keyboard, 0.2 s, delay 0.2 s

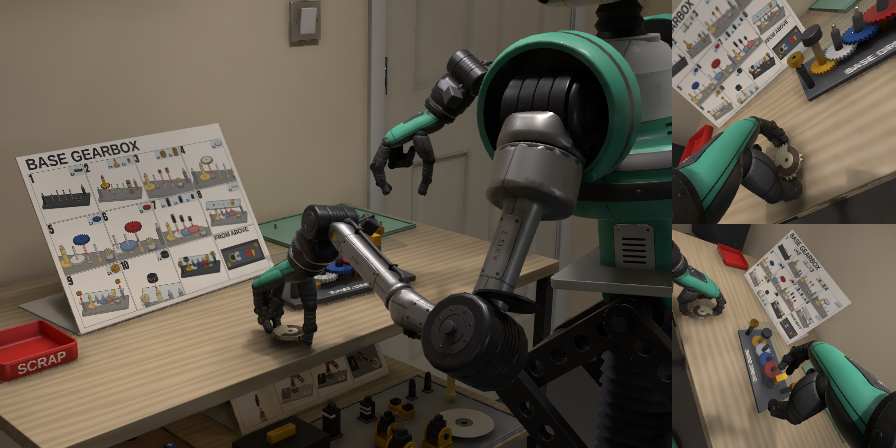R 117 389 1567, 1 100 -1, -98 1 21, 46, tips 15 16 124, 24 77 125, 6 77 125, -10 40 66, -21 39 60. L -73 563 1353, 0 100 -1, 71 -1 -70, 62, tips 15 -8 124, 24 -85 126, 6 -86 125, -10 -40 66, -22 -39 60. Base. Camera 580, 0 28 96, 100 0 0

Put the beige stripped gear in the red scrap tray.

L> x11 thumb 0 -2 0 index 0 1 0 middle 0 2 0
